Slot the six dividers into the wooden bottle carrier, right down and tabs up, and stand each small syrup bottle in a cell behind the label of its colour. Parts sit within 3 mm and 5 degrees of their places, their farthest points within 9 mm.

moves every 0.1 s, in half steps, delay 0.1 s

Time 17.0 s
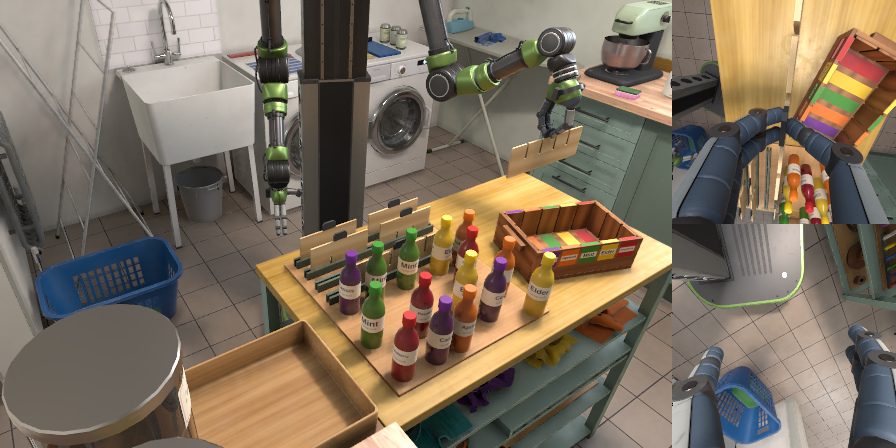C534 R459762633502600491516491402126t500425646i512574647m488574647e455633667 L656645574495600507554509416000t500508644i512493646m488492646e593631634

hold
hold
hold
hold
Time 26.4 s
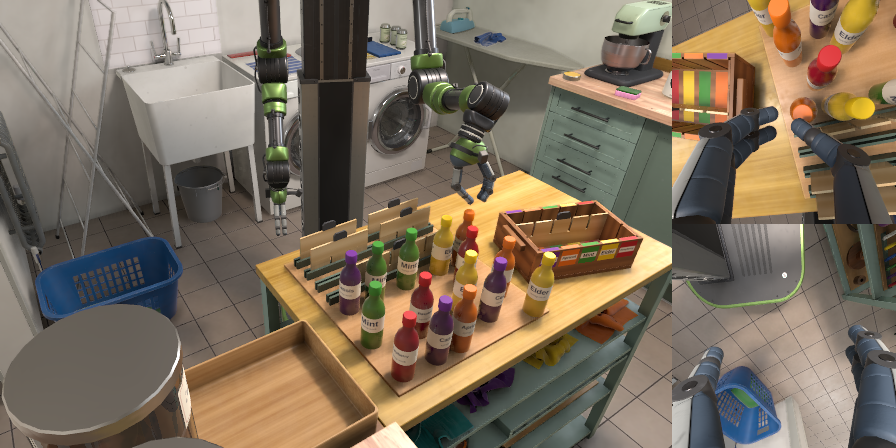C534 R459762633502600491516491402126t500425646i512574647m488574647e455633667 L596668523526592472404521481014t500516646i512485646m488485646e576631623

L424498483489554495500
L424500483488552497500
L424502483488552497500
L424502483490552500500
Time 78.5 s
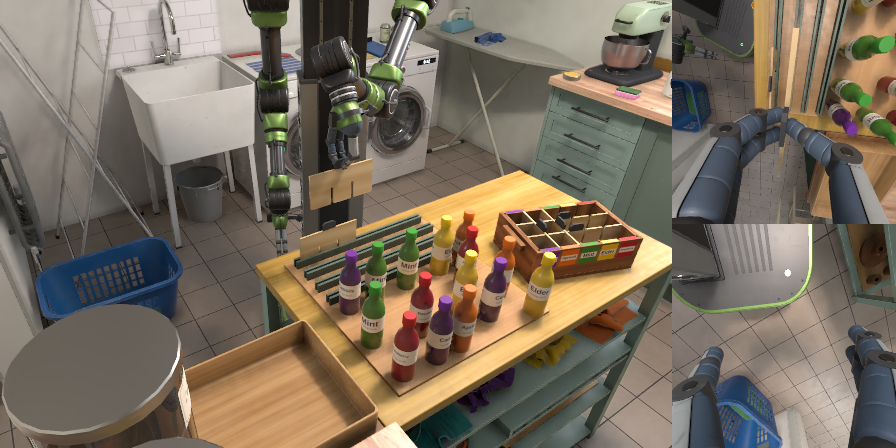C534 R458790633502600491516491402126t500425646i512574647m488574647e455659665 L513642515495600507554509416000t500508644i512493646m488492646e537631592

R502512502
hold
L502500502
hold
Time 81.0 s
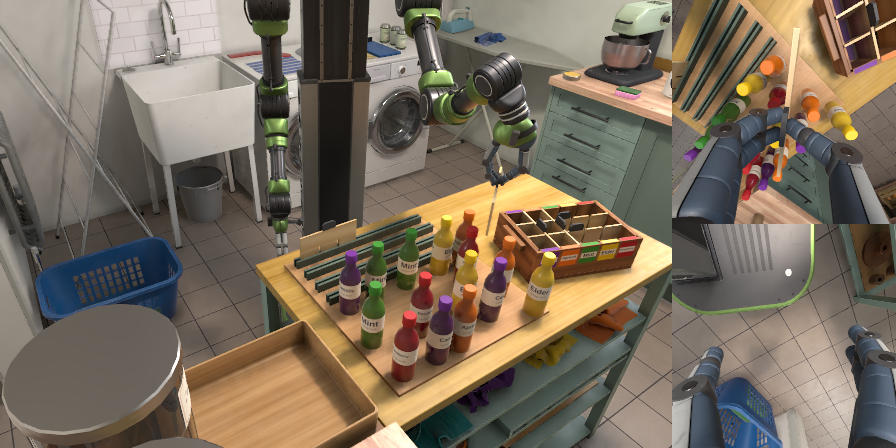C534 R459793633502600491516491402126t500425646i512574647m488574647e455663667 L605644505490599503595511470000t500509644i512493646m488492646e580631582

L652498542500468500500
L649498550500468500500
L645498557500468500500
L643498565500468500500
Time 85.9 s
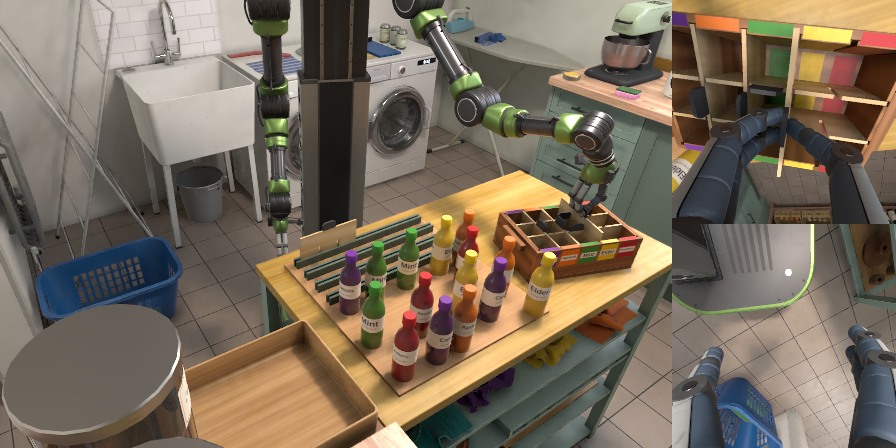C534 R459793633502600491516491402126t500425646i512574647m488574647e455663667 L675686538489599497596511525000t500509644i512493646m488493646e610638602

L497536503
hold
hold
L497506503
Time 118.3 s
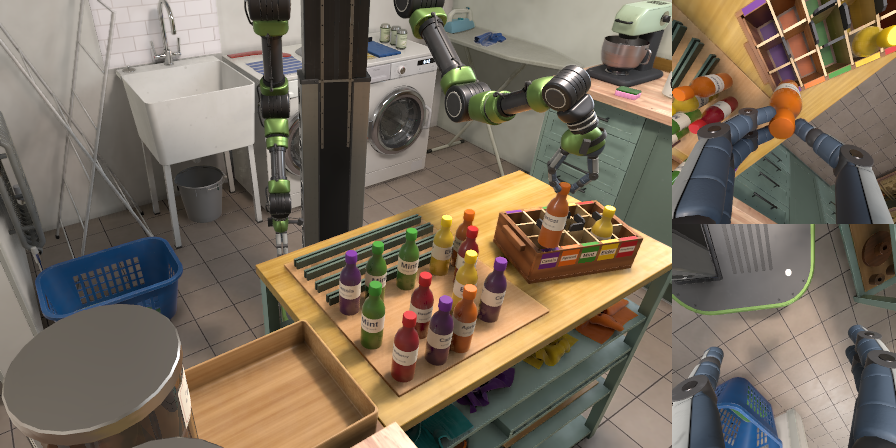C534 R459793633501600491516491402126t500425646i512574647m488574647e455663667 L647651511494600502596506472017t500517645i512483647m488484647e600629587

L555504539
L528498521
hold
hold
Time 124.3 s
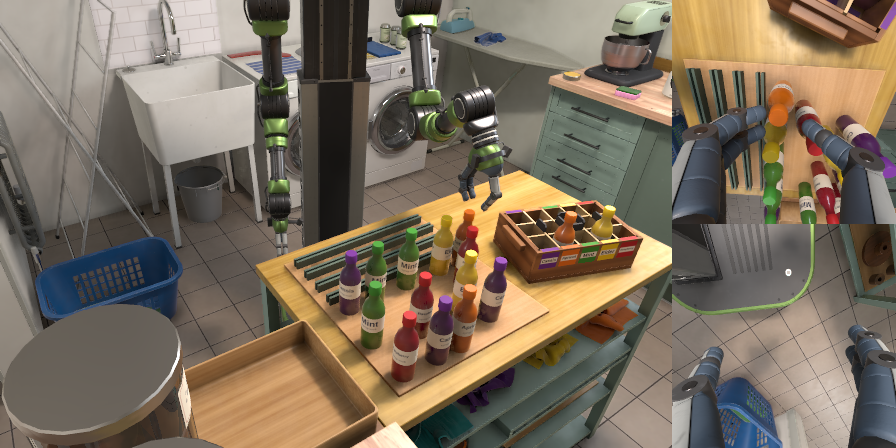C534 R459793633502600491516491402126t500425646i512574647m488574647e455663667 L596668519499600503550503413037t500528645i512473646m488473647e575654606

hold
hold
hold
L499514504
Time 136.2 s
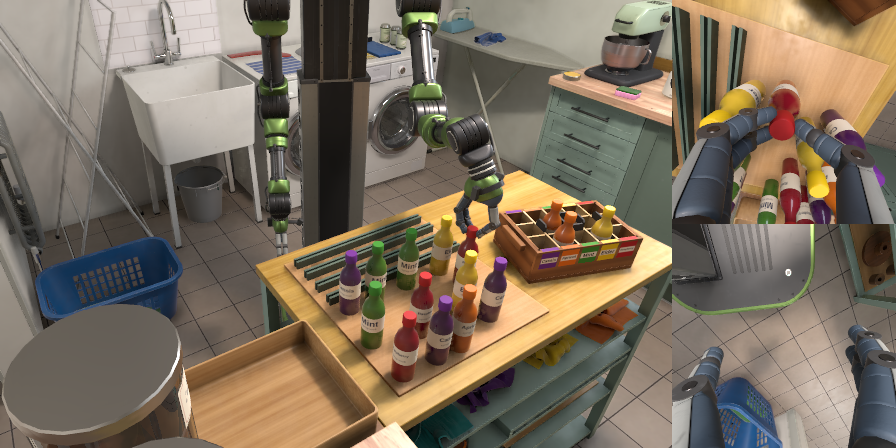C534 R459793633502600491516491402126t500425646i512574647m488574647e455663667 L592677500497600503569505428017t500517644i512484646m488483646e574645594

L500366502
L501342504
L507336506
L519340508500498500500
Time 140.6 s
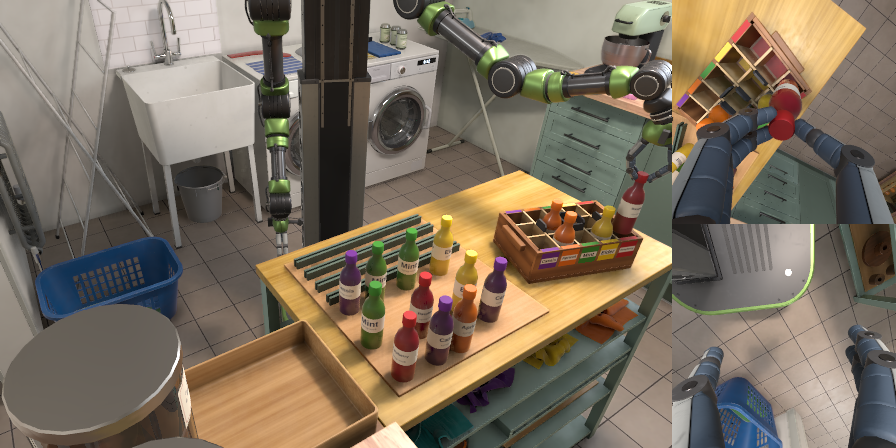C534 R459793633501600491516491402126t500425646i512574647m488574647e455663667 L700653528494600503585507448017t500517644i512484646m488483646e628614596

L495492503
L495496505500498500500
L495510505
L495530505
L495560503
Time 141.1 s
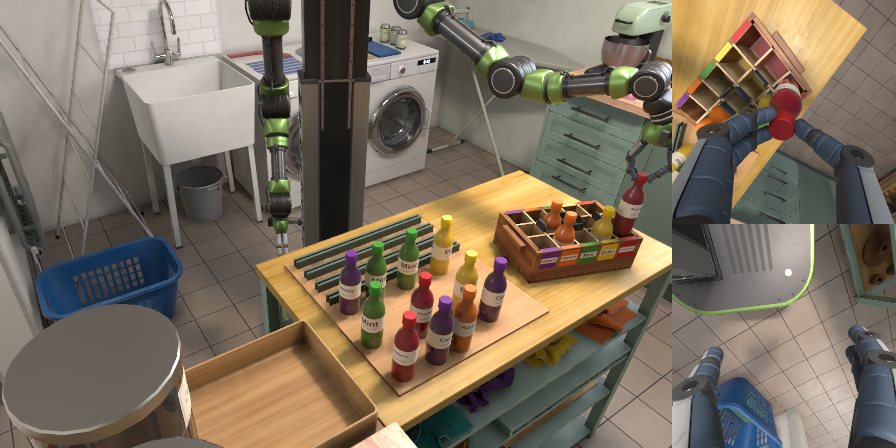C534 R459793633501600491516491402126t500425646i512574647m488574647e455663667 L700654528494600504585507448017t500517644i512484646m488483647e628614596

L495584503
L495594503
L495590503
L495568503
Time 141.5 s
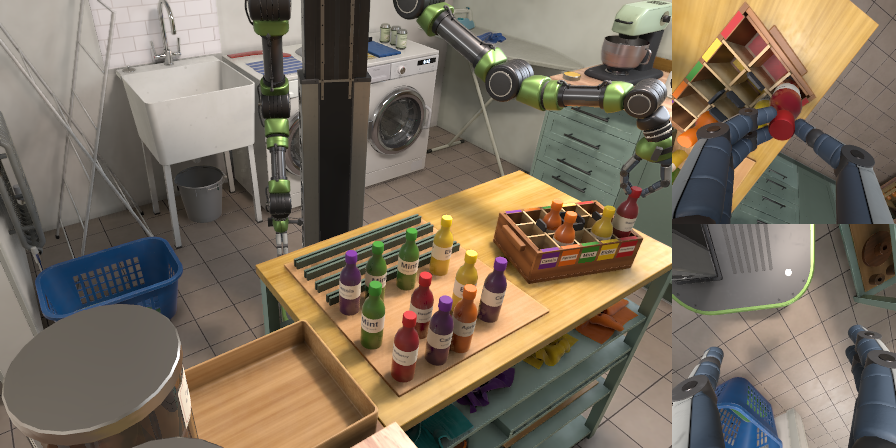C534 R459793633501600491516491402126t500425646i512574647m488574647e455663667 L700666528494600504586507449017t500517644i512484646m488483647e627617597

L495548503498500498500t500485494i500513495m500515494
L495526503t500495498i500505498m500505498
Lt500501500i500499500m500499500
Lt500502500i500498500m500498500
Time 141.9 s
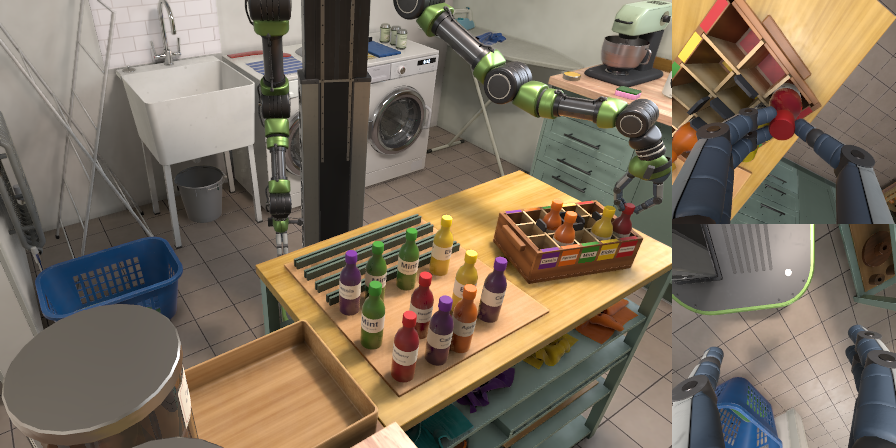C534 R459793633501600491516491402126t500425646i512574647m488574647e455663667 L700676528494600503586507449018t500518644i512484646m488483647e626619597

Lt500503500i500497500m500497500
Lt500503500i500496500m500496500
L498500502t500505500i500494500m500495500
Lt500504501i500495500
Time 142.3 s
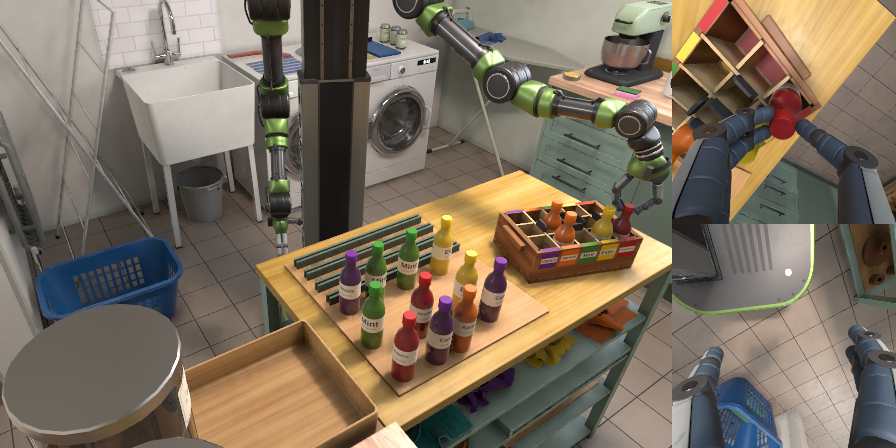C534 R459793633501600491516491402126t500425646i512574647m488574647e455663667 L699676528495600503586506449025t500521645i512480646m488479647e626618597

hold
hold
hold
hold
hold
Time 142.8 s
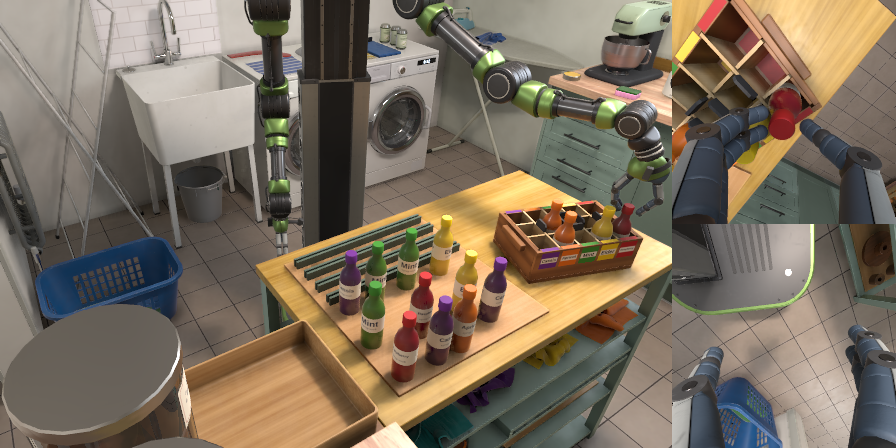C534 R459793633501600491516491402126t500425646i512574647m488574647e455663667 L699677528495600503586506449033t500525645i512475646m488476647e626618597

hold
hold
L500498502
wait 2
L498496502
hold
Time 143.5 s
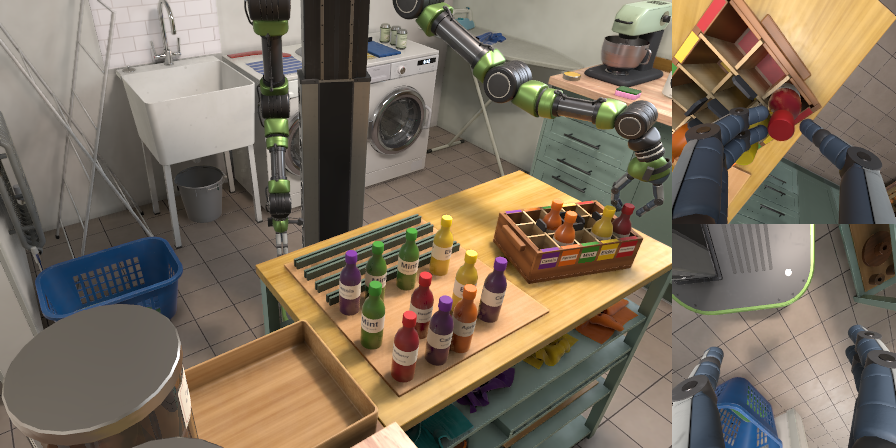C534 R459793633501600491516491402126t500425646i512574647m488574647e455663667 L700677528495600503586506449033t500525646i512475646m488476647e626618597

hold
L494468501
L484444500500502500500t500502500i500498500m500498500
L452428495500506500500
L414430491500510500500
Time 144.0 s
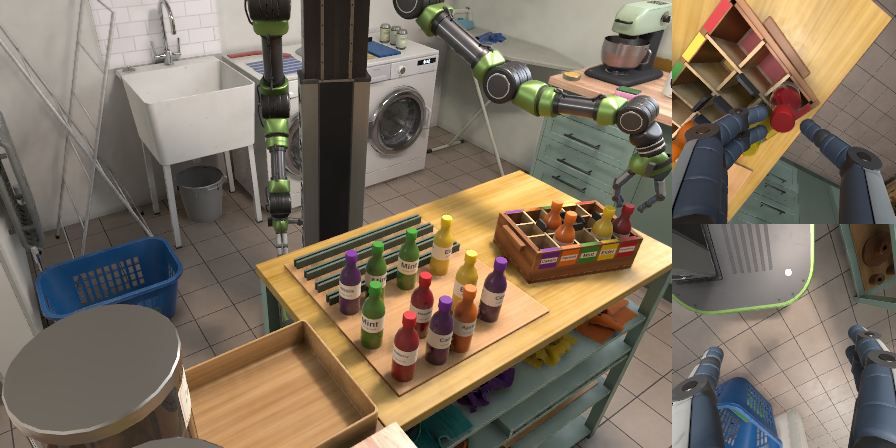C534 R459793633501600491516491402126t500425646i512574647m488574647e455663667 L699672528495600503585506448035t500526646i512475646m488475647e626618597

L380446486500514500500
L360462483500516500500
L352478481500518500500
L349488481500518500500
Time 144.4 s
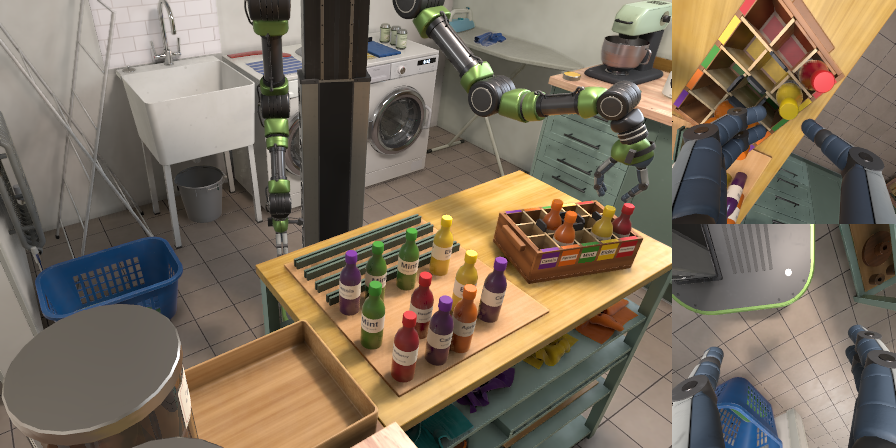C534 R459793633501600491516491402126t500425646i512574647m488574647e455663667 L682664526496600503582505442037t500527646i512474646m488474647e618629598

L348494483500520500500
L348496483500520500500
L348498483500518502500
L349498481500518502500
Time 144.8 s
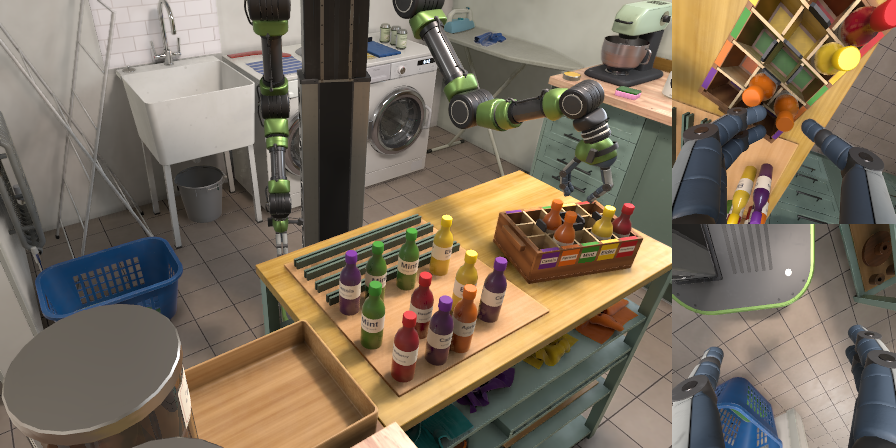C534 R459793633501600491516491402126t500425646i512574647m488574647e455663667 L659663522497600503575505434037t500527646i512474646m488474647e605639599

L349498481500518502500
L349498481500518500500
L349498481500518500500
L349498481500518500500
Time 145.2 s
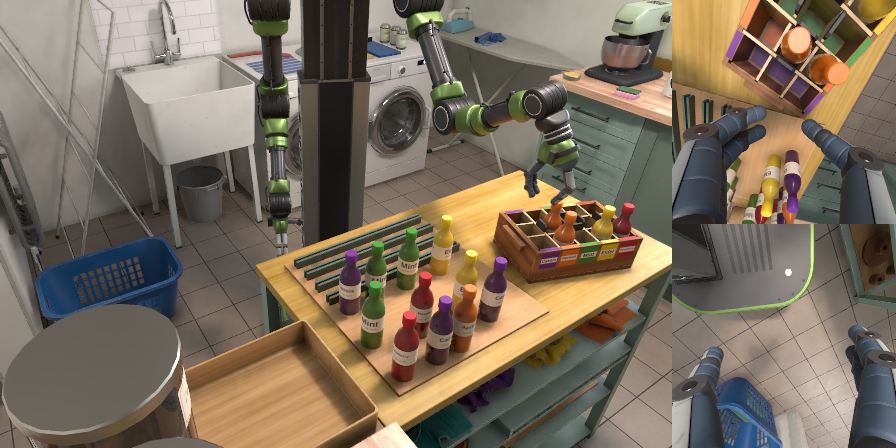C534 R459793633501600491516491402126t500425646i512574647m488574647e455663667 L635663519497600503568505427037t500527646i512474646m488474647e594645600

L350498483500520500500
L351498481500520500500
L350498483500520500500
L351500481500518502500
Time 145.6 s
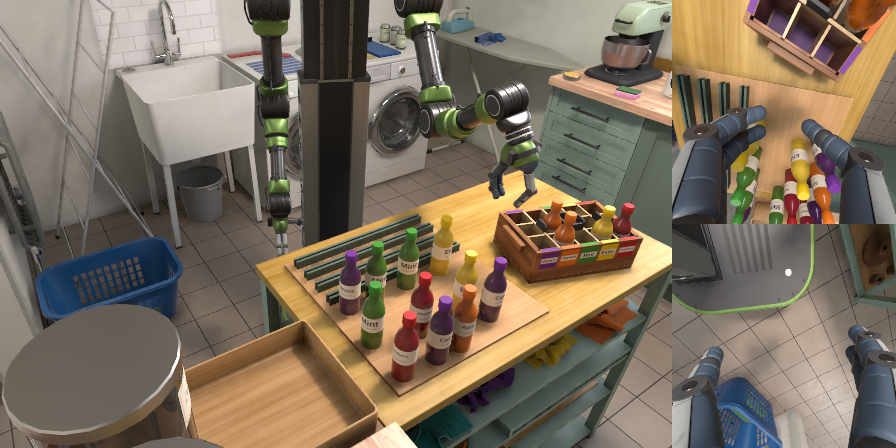C534 R459793633502600491516491402126t500425646i512574647m488574647e455663667 L612663516498600504560504420037t500527646i512474646m488474647e584648601

L351504481500518502500
L354510482500518502500
L372522486500516500500
L398530490500512500500
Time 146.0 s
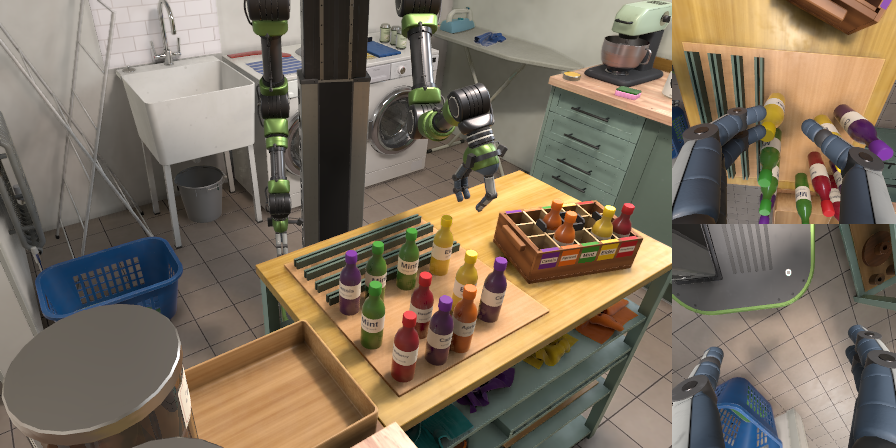C534 R459793633502600491516491402126t500425646i512574647m488574647e455663667 L589664512498600504552504415037t500527646i512474646m488474647e574650600

L434526493500508500500
hold
hold
hold
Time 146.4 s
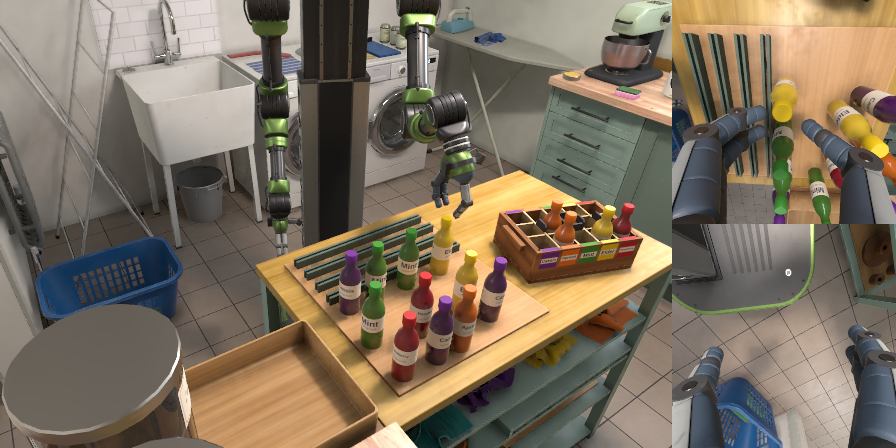C534 R459793633502600491516491402126t500425646i512574647m488574647e455663667 L578668511498600504548504413037t500527646i512474646m488474647e569651601

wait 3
L502500502
hold
hold
L503516505
L503532507t500496500i500504500m500505500
L503548507t500495500m500506500
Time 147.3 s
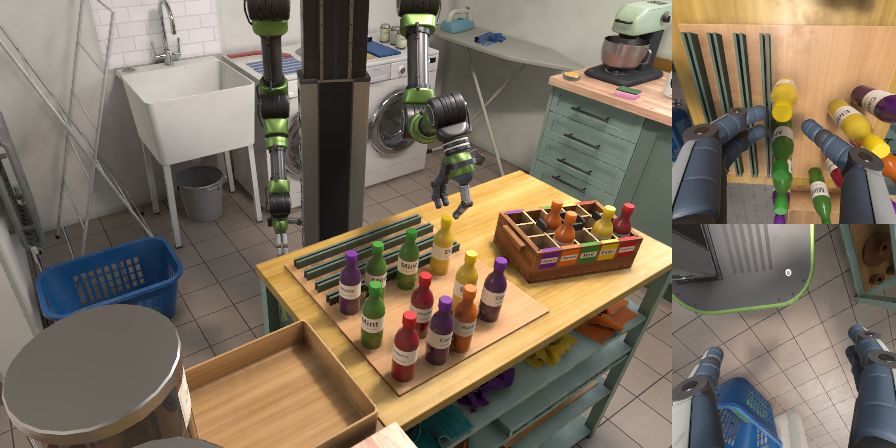C534 R459793633502600491516491402126t500425646i512574647m488574647e455663667 L578669511498600504548504413037t500527646i512474646m488474647e569651601

L501552504t500495500i500505500m500506500
L502540502t500495500i500504500m500506500
L502522502498500500500t500495500i500504500m500506500
Lt500495500i500504500m500501499
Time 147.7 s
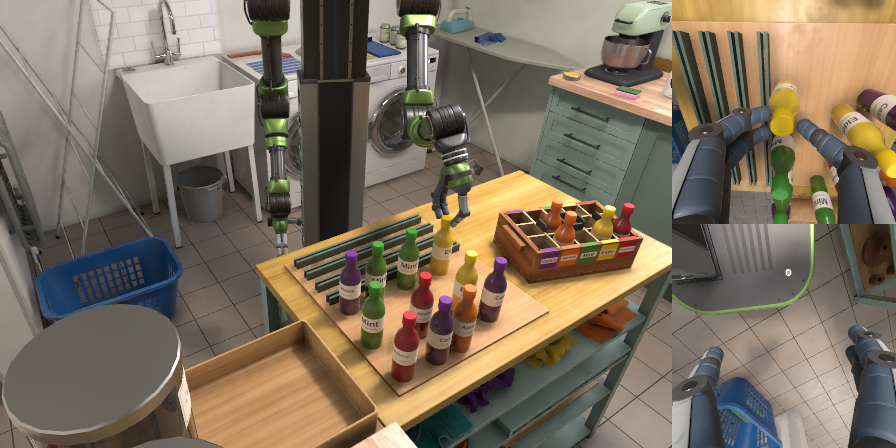C534 R459793633502600491516491402126t500425646i512574647m488574647e455663667 L579676511498600504548504413025t500522646i512479646m488480647e569653604

Lt500495500i500504500m500500499
Lt500501500i500504500
Lt500495498i500503499m500505499
Lt500486494i500509496m500512496
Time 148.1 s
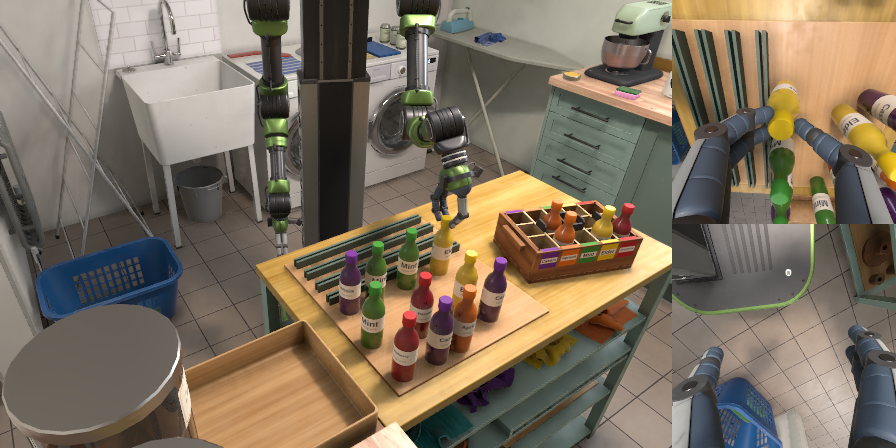C534 R459793633502600491516491402126t500425646i512574647m488574647e455663667 L579677511498600503548504413021t500519646i512482647m488480647e569653605

Lt500477490i500515494m500518494
L500494502t500476488i500517493m500520492
L500470502t500483493i500512496m500515495
L500438502t500485493i500511496m500514495
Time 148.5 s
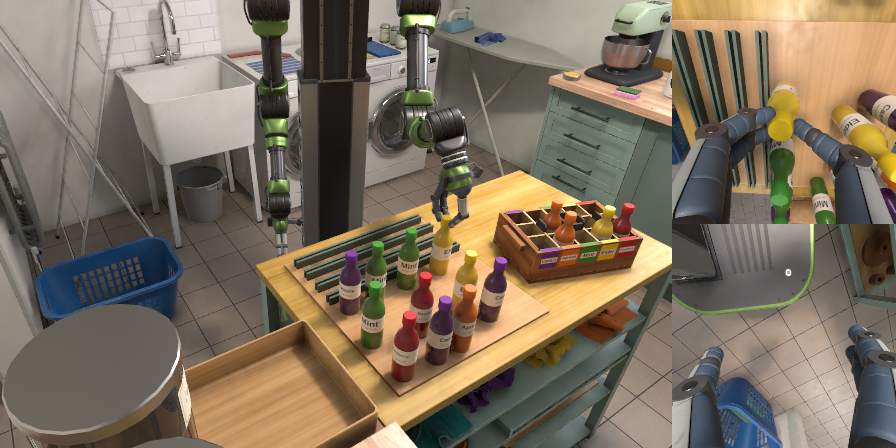C534 R459793633502600491516491402126t500425646i512574647m488574647e455663667 L579677512498600503548504413017t500516645i512483646m488482646e569653605

L500396500t500484493i500513495m500515495
L502362502t500481491i500515494m500518493
L505340505t500479490i500517493m500519492
L513336507500498500500t500478490m500520492
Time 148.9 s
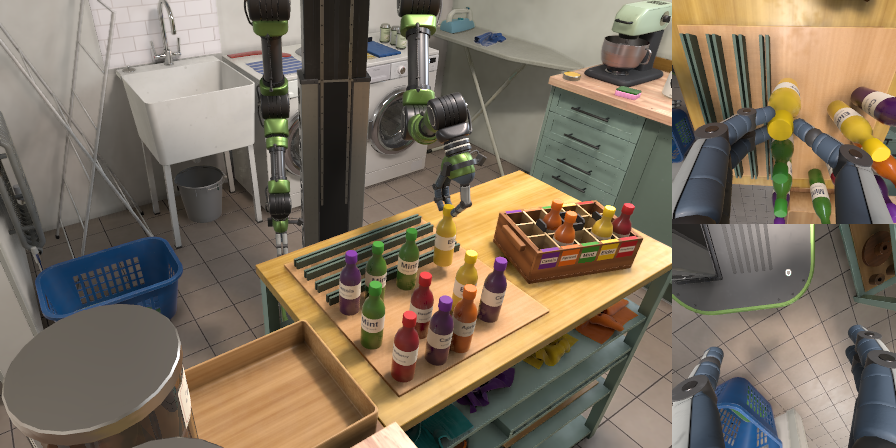C534 R459793633501600491516491402126t500425646i512574647m488574647e455663667 L579666511498600503548504413017t500516645i512483646m488481647e569651601

L528340510500494500500i500517493
L548352515500490500500
L573370522502484500500
L596388530502478500500
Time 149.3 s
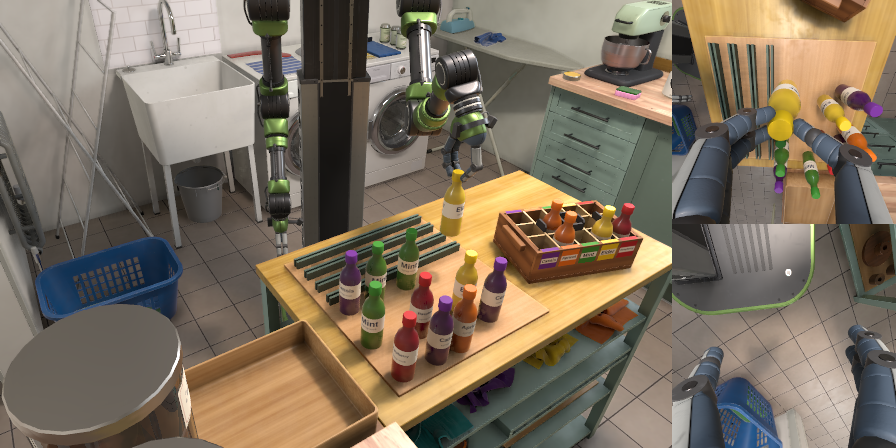C534 R459793633502600491516491402126t500425646i512574647m488574647e455663667 L583643512498600503550504414017t500516645i512483646m488482646e571643591

L617416536502474500500
L631440539500470500500
L640464542500470500500
L644478542500468500500
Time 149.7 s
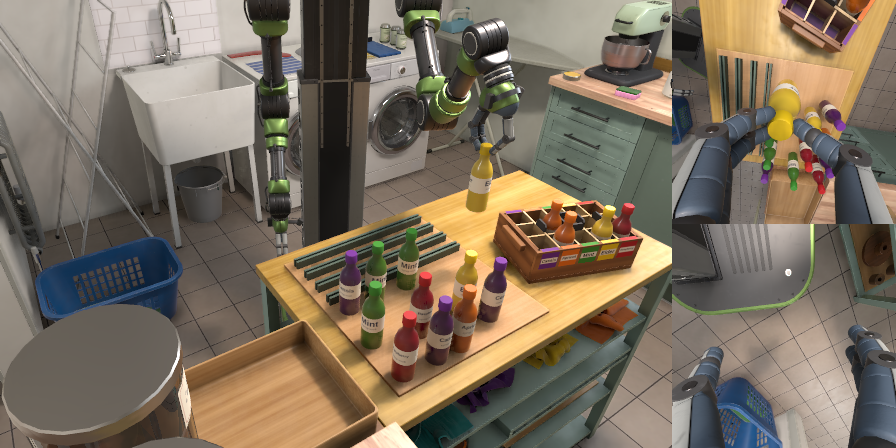C534 R459793633502600491516491402126t500425646i512574647m488574647e455663667 L599629517497600503561504421017t500516645i512483646m488482646e580636586

L646486543502468500500
L644490542502468500500
L644492542500468500500
L644492542500468500500
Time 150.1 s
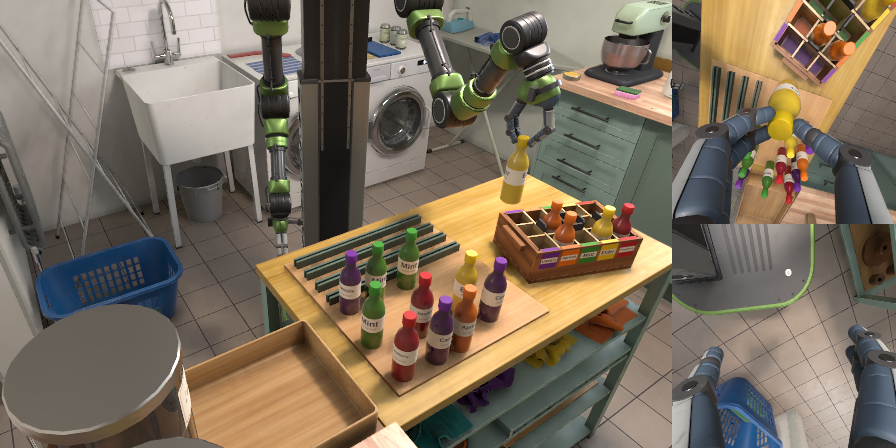C534 R459793633501600491516491402126t500425646i512574647m488574647e455663667 L622627523496600503574505432017t500516645i512483646m488482646e592634588

L644492544500468500500
L644492544500468500500
L644494544500468500500
L644500542500468500500
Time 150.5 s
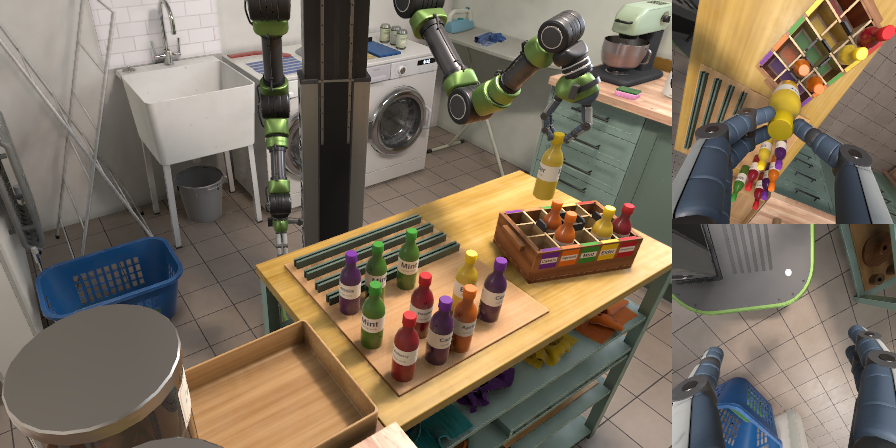C534 R459793633501600491516491402126t500425646i512574647m488574647e455663667 L645627529495600503584506446017t500516645i512483646m488482646e603631590

L640510542500470500500
L636524541500470500500
L623548538500472498500
L605570534500476498500
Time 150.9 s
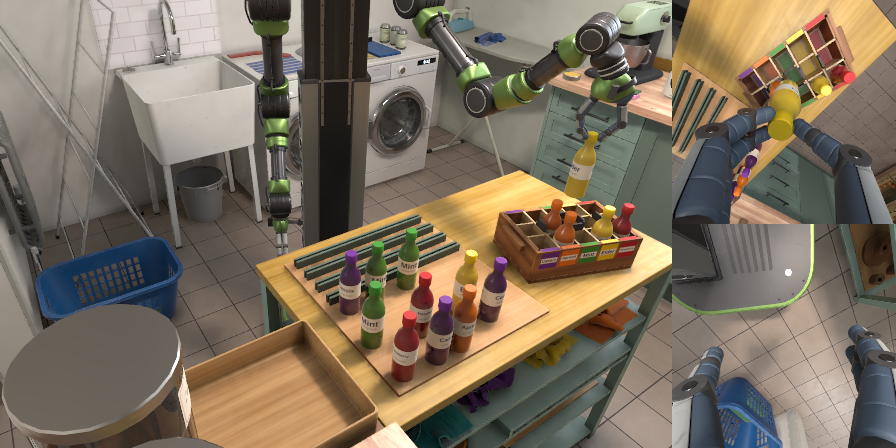C534 R459793633501600491516491402126t500425646i512574647m488574647e455663667 L667630535493600502592507461017t500516645i512483646m488482647e614627594

L574584525500482498500
L546584516
L521560509
hold
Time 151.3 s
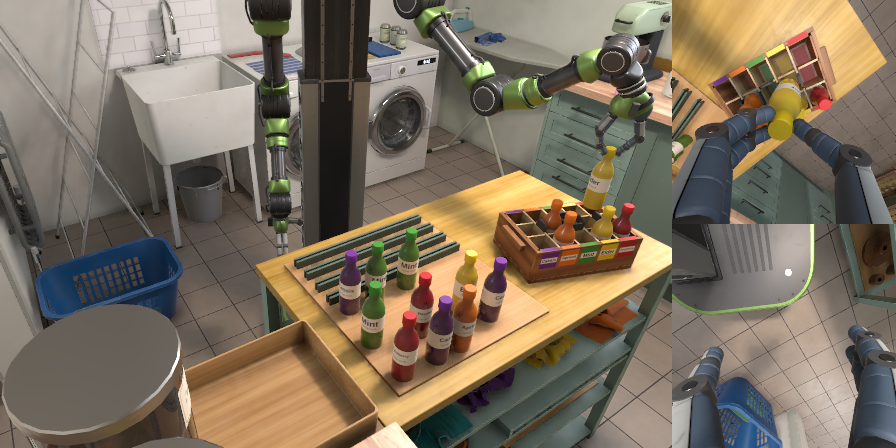C534 R459793633501600491516491402126t500425646i512574647m488574647e455663667 L682642539493600502596507471017t500516645i512483646m488482647e619629599

hold
hold
hold
hold
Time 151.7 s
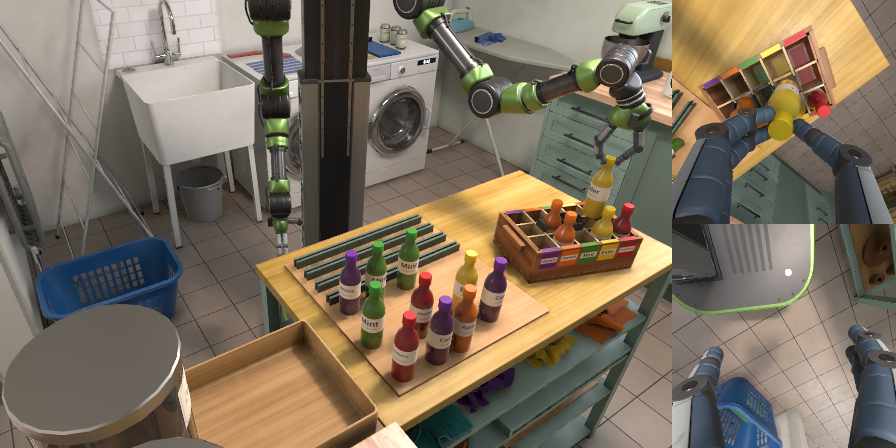C534 R459793633501600491516491402126t500425646i512574647m488574647e455663667 L683647539494600502596507472017t500516645i512483646m488482647e618630600

hold
hold
L493488503
L491488502
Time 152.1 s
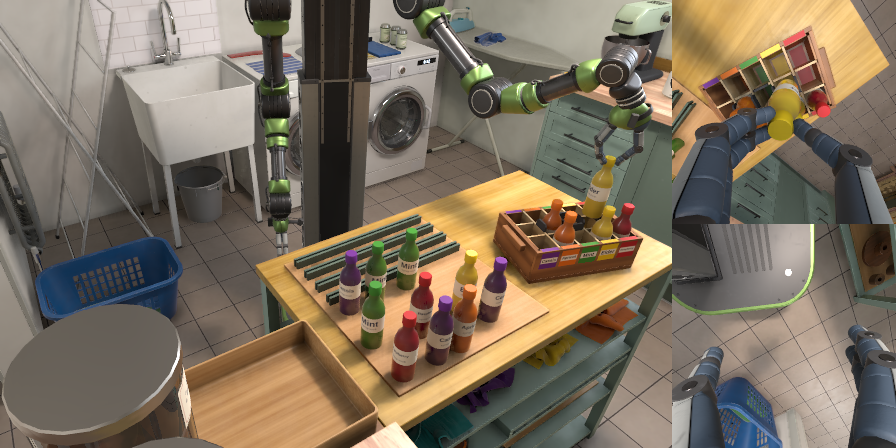C534 R459793633501600491516491402126t500425646i512574647m488574647e455663667 L683648539494600502596506472017t500516645i512483646m488482647e618630600

hold
hold
hold
hold
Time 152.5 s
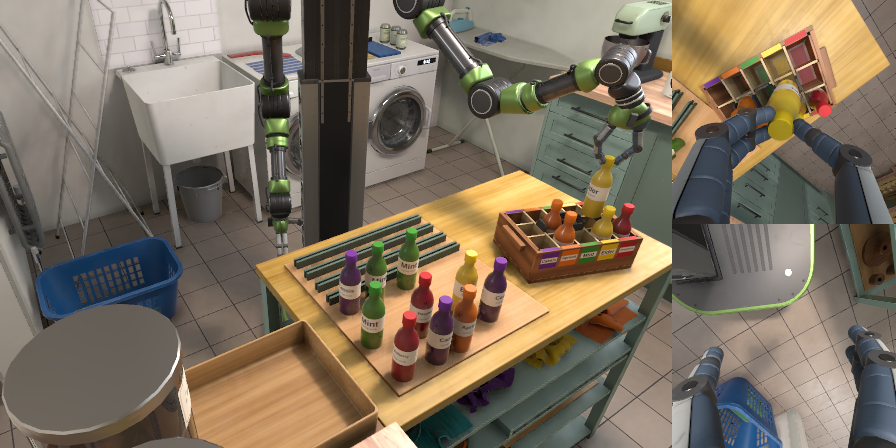C534 R459793633501600491516491402126t500425646i512574647m488574647e455663667 L683647539494600502596506472017t500516645i512483646m488482647e618631600

L497492503500498502500
L497496503
L497508503
L497518503
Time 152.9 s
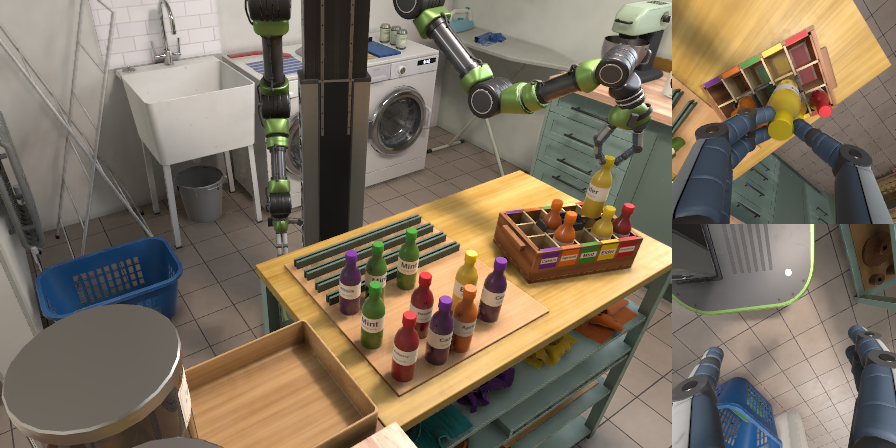C534 R459793633501600491516491402126t500425646i512574647m488574647e455663667 L683648539493600502596507473017t500516645i512483646m488482647e618630600

L497528503t500479490i500518492m500521491
L497534503
L495542503
L496554501
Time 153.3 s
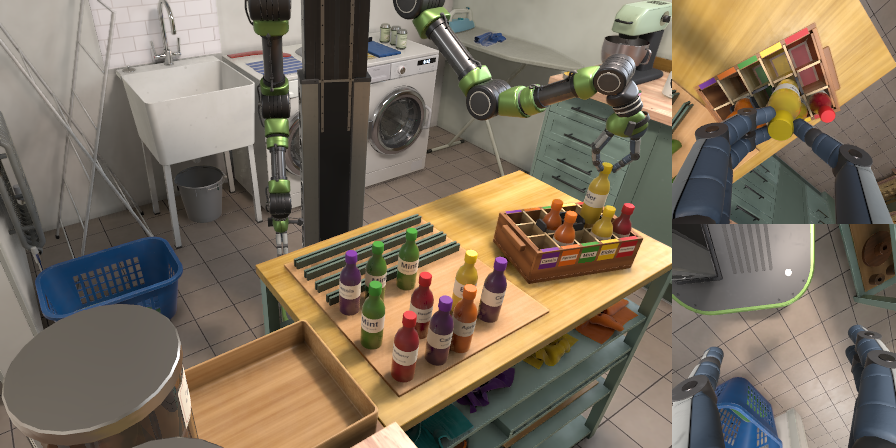C534 R459793633501600491516491402126t500425646i512574647m488574647e455663667 L683653539493600502596507473017t500516645i512483646m488482647e617632601

L496572501
L495586503
L495586503
L495576503
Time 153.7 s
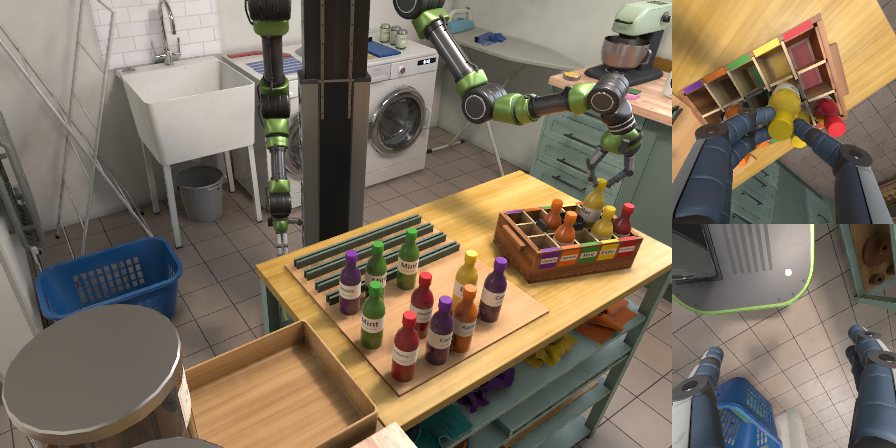C534 R459793633501600491516491402126t500425646i512574647m488574647e455663667 L683666539493600502596507473017t500516645i512483646m488482646e615636603

L497554503
L497542503t500484494i500514495m500516494
Lt500495498i500505498m500506498
Lt500501500i500499500m500499500
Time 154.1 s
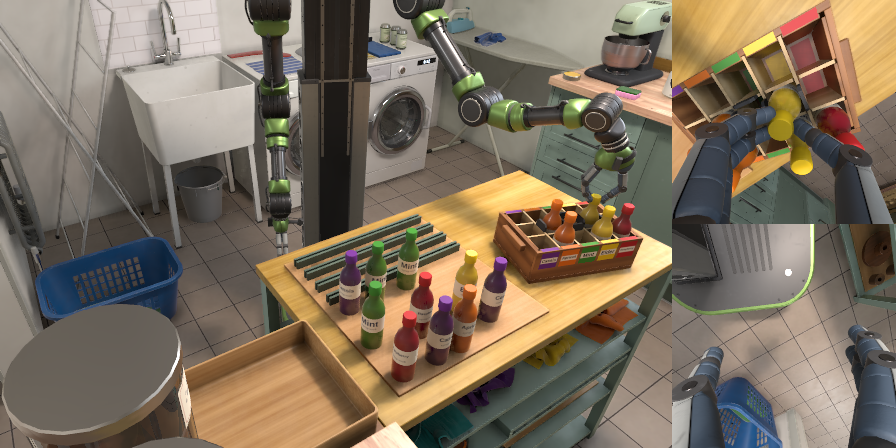C534 R459793633501600491516491402126t500425646i512574647m488574647e455663667 L683676539493600502596507473017t500517645i512483646m488482647e613639605

L495502503t500502500i500498500m500498500
Lt500503500i500497500m500497500
Lt500504500i500496500m500496500
Lt500506500i500494500m500495500
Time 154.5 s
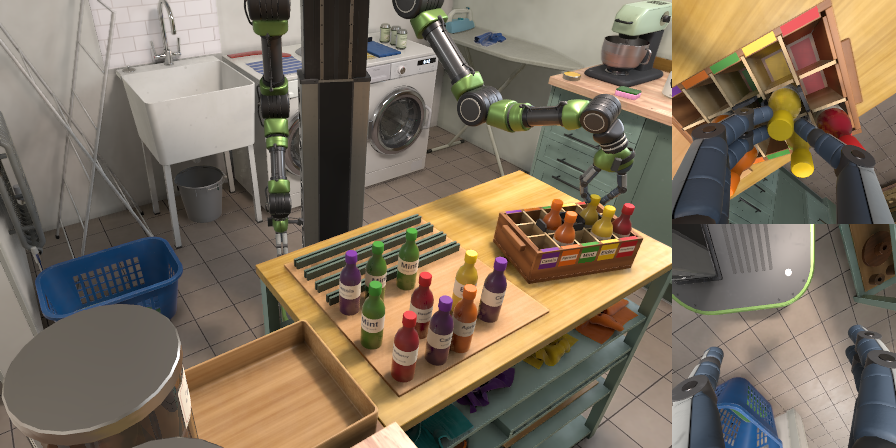C534 R459793633502600491516491402126t500425646i512574647m488574647e455663667 L682677539493600502596507473024t500520645i512480646m488479647e613639606

L498498502i500496500m500497500
hold
Lt500502500
hold
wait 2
